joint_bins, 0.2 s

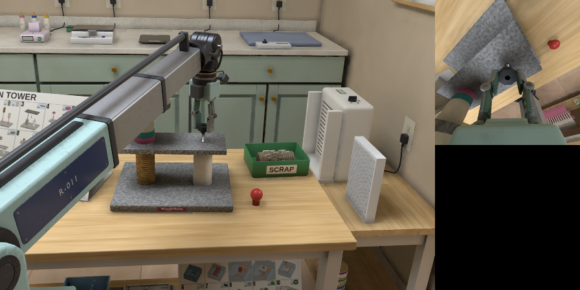R joints 27 98 190 190 0 -99 -168, 789 -378 929, 0 0 -100, -63 -78 0, 34. Torso joints 543. Base. Camera -460 -279 1405, 91 -10 -39, -10 -99 3

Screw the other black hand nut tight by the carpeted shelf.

128 128 128 128 128 128 128 0 128 128 128 128
